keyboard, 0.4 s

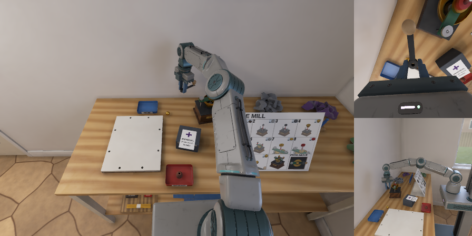R 32 610 754, -6 100 -3, 60 1 -80, 25. Base. Head -3 49. Camera 801, 0 75 66, 100 0 0

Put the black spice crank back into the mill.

> d56 r79 s7 i1 e10 l2 x25
